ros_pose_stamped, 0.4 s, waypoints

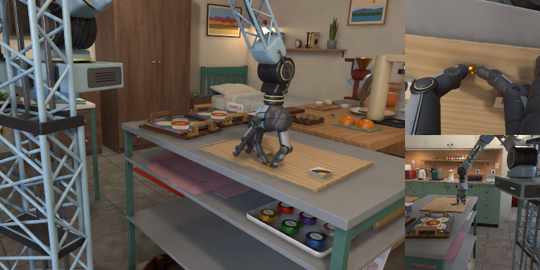R 321 -583 32, 0 -1 -100, 26 97 -1, 13, tips 0 -20 176, 30 111 168, 0 17 178, -30 107 170. Camera -655 -899 373, 84 48 -26, 50 -86 3
pose: {position: {x: 0.3214, y: -0.5834, z: 0.0324}, orientation: {x: 0.131, y: 0.991, z: -0.005, w: 0.001}}
gripper: {position: 0.0130}
thumb: {thumb_x: 0.0000, thumb_y: -0.0198, thumb_z: 0.1757}
index: {index_x: 0.0303, index_y: 0.1111, index_z: 0.1680}
middle: {middle_x: 0.0000, middle_y: 0.0165, middle_z: 0.1778}
ring: {ring_x: -0.0303, ring_y: 0.1071, ring_z: 0.1699}

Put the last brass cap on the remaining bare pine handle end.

pose: {position: {x: 0.3465, y: -0.5392, z: 0.0441}, orientation: {x: 0.126, y: 0.992, z: -0.004, w: 0.001}}
gripper: {position: 0.0004}
thumb: {thumb_x: 0.0000, thumb_y: -0.0145, thumb_z: 0.1739}
index: {index_x: 0.0303, index_y: 0.1081, index_z: 0.1700}
middle: {middle_x: 0.0000, middle_y: 0.0089, middle_z: 0.1751}
ring: {ring_x: -0.0303, ring_y: 0.1001, ring_z: 0.1739}
